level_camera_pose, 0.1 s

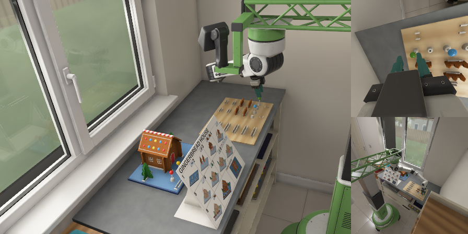R 426 954 1777, 24 96 15, -43 24 -87, 38. Base. Camera 1052, -6 52 85, 99 11 0
R606738694524596515457524413038 B500500500

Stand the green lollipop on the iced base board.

R606741694524596515457524413038
